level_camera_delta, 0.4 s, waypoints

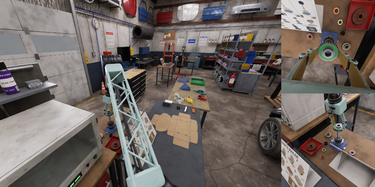R -372 735 1033, -18 98 8, -39 0 -92, 93. Camera 989, 0 43 90, 100 0 0

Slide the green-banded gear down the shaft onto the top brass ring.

R501508500500501500487
